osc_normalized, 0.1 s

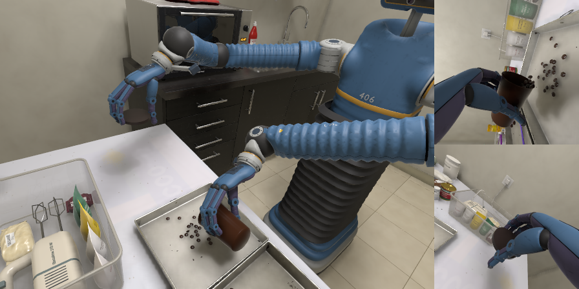R 946 -245 243, 22 14 -97, 97 2 22, 80, tips 15 2 145, 23 96 142, 6 98 142, -11 95 137. L 878 82 94, 34 53 -77, -94 16 -30, 70, tips 15 1 145, 23 -86 143, 5 -83 143, -10 -81 138. Camera 1140 317 570, -53 -63 -57, -80 59 10

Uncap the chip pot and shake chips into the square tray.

[-0.001, -0.012, 0.000, 0.000, 0.000, -0.001, -0.11, 0.000, 0.000, 0.000, 0.000, 0.000, 0.000, 0.000, 0.000, 0.000, 0.000, 0.000, 0.000, 0.003, -0.012, 0.000, 0.000, 0.000, -0.001, 0.04, 0.000, 0.000, 0.000, 0.000, 0.000, 0.000, 0.000, 0.000, 0.000, 0.000, 0.000, 0.000]
